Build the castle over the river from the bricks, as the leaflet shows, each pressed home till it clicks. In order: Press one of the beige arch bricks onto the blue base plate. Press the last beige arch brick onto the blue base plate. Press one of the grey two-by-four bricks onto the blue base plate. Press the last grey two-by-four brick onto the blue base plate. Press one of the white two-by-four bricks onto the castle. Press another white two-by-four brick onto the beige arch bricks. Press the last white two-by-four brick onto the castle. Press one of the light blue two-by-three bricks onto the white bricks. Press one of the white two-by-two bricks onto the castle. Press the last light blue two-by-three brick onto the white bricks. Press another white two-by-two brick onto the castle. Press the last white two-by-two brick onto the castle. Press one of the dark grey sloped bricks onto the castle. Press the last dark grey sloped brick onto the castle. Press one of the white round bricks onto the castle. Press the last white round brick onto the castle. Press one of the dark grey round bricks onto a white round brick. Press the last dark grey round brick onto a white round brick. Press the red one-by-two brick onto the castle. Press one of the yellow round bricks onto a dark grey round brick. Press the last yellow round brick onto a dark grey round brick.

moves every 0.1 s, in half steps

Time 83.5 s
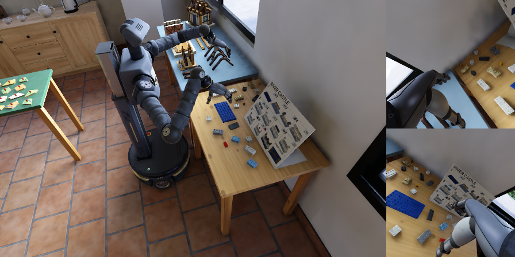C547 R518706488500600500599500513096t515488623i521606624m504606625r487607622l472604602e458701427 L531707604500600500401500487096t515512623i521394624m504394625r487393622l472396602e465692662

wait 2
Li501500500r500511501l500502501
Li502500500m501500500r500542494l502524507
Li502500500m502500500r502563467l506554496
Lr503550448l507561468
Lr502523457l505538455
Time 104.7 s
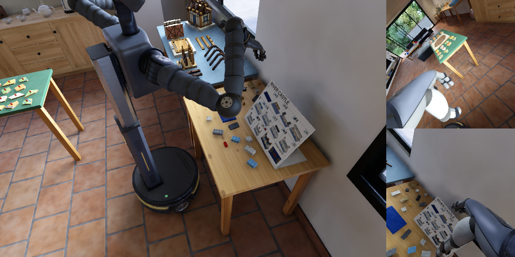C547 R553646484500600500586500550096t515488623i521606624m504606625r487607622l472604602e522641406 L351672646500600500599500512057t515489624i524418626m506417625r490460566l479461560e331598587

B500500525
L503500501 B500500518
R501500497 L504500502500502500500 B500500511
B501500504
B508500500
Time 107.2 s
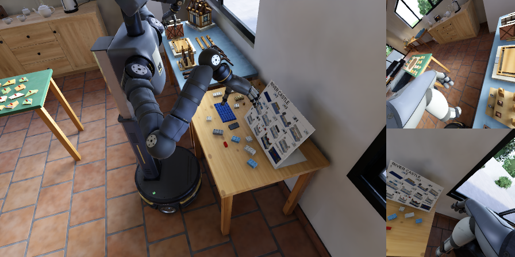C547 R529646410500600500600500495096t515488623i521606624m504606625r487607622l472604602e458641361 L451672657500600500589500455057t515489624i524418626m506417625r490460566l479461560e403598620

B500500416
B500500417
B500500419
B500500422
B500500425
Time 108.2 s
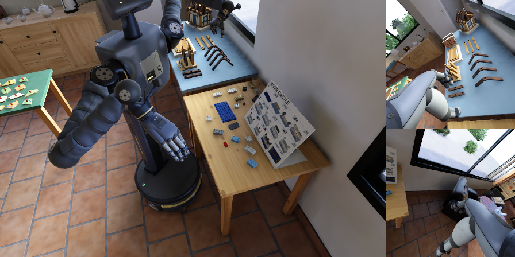C547 R470646365500600500583500445096t515488623i521606624m504606625r487607622l472604602e382641359 L529672617500600500554500416057t515489624i524418626m506417625r490460566l479461560e470598608

B500500458
B500500465
L499500503 B500500472
R501500502 B500500480
B500500489
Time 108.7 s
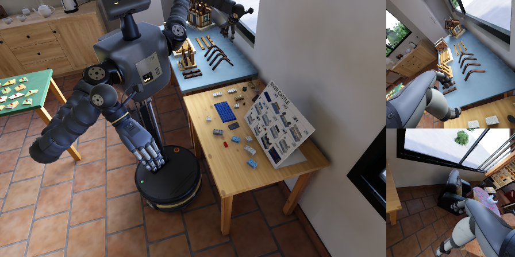C547 R451646358500600500575500433096t515488623i521606624m504606625r487607622l472604602e365641364 L545672600500600500541500409057t515489624i524418626m506417625r490460566l479461560e483598601

R503500501 L498500501 B500500496
hold
hold
hold
L499484498
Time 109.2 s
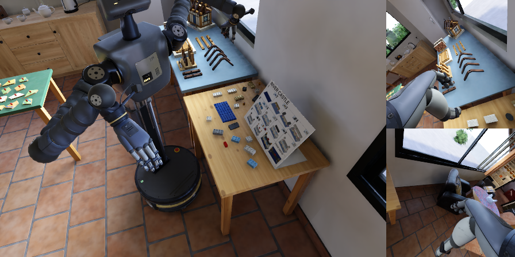C547 R450646358500600500574500433096t515488623i521606624m504606625r487607622l472604602e365641365 L545672599500600500541500409057t515489624i524418626m506417625r490460566l479461560e484598600

L503468493
L513458471500504500500e513468483
L524464448500506500500e532452468
L528520438500506500500e552480475
L528582443500506500500
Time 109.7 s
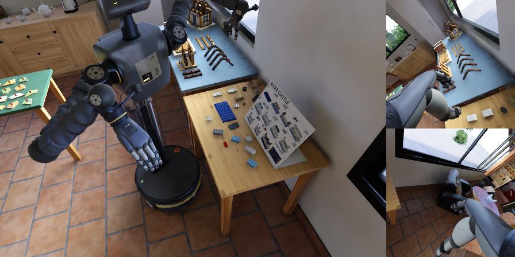C547 R450646358500600500574500433096t515488623i521606624m504606625r487607622l472604602e365641365 L549666590500600500538500407057t515489624i524418626m506417625r490460566l479461560e490592596

L523616457500506500500
L517624471
L512626474500504500500
L509624473
L509622473499502498500
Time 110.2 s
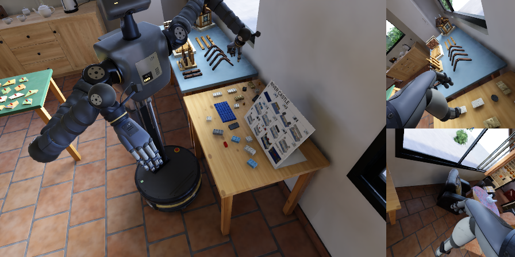C547 R450645358500600500574500433096t515488623i521606624m504606625r487607622l472604602e365641365 L553696581499600500534500406057t515489624i524418626m506417625r490460566l479461560e509606593

L512620474499504498500
L515622472
L515622467500504500500
L516620464500504500500
L518616461502504499500
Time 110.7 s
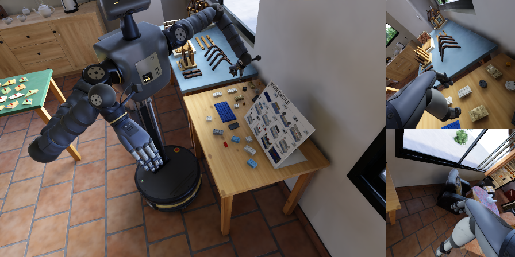C547 R450646358500600500574500433096t515488623i521606624m504606625r487607622l472604602e365641365 L558733572499600500531500405057t515489624i524418626m506417625r490460566l479461560e523630586

L516606462502504499500
L513590468499504498500
L509562480
L504538491
L501516497
